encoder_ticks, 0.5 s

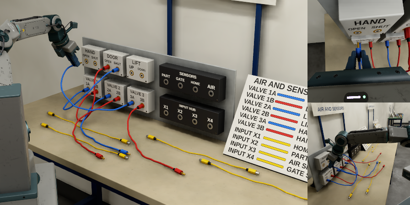R joints -12 57 -62 61 39 56 16, 748 -253 207, 32 -40 -86, -79 -62 0, 13. Torso joints 474. Base. Camera -1398 -139 847, 91 -19 -36, -21 -98 -1
1913,2691,1343,2740,2497,2685,2230,13,474,0,0,2048

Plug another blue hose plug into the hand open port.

1961,2715,1356,2668,2503,2715,2240,0,474,0,0,2048
